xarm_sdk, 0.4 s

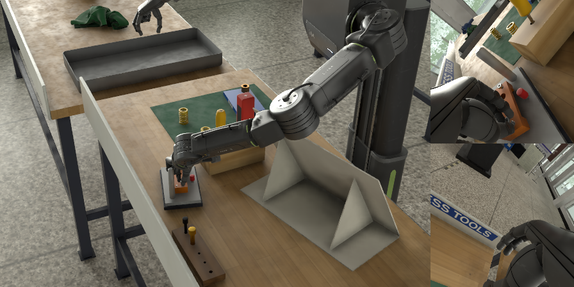R 524 -449 295, 0 0 -100, 99 -10 0, 45, tips 12 10 104, 20 68 105, 6 68 105, -9 34 56, -18 33 50. L 559 65 58, 7 -3 -100, 3 100 -2, 4, tips 12 -30 105, 21 -46 105, 5 -47 105, -8 -34 52, -18 -34 47. Base. Camera 873 1370 1093, -25 -79 -56, -95 31 -1
right.set_servo_cartesian([524.2, -448.7, 294.9, -180.0, -0.2, 84.1])
right.set_gripper_position(477)
right.move_thumb(12.4, 10.3, 104.4)
right.move_index(20.0, 67.9, 105.2)
right.move_middle(5.6, 68.4, 105.0)
right.move_ring(-8.7, 33.6, 55.5)
right.move_little(-18.1, 33.0, 50.1)
left.set_servo_cartesian([559.4, 65.1, 58.1, -178.6, 3.8, 178.1])
left.set_gripper_position(39)
left.move_thumb(11.8, -30.4, 104.7)
left.move_index(20.6, -46.0, 105.2)
left.move_middle(4.8, -47.5, 104.9)
left.move_ring(-8.0, -34.1, 52.4)
left.move_little(-18.0, -33.6, 47.1)
base.move(0.0, 0.0, 0.0)

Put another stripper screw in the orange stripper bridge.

right.set_servo_cartesian([524.2, -448.5, 294.9, -179.9, -0.2, 84.1])
right.set_gripper_position(474)
right.move_thumb(12.3, 10.0, 104.4)
right.move_index(20.0, 68.0, 105.3)
right.move_middle(5.6, 69.2, 105.0)
right.move_ring(-8.7, 33.6, 55.6)
right.move_little(-17.9, 33.0, 50.2)
left.set_servo_cartesian([559.7, 65.4, 54.1, -178.6, 3.9, 178.2])
left.set_gripper_position(89)
left.move_thumb(11.6, -27.6, 105.0)
left.move_index(20.7, -48.1, 105.3)
left.move_middle(4.8, -50.7, 105.1)
left.move_ring(-8.1, -34.3, 52.8)
left.move_little(-17.7, -33.1, 47.5)
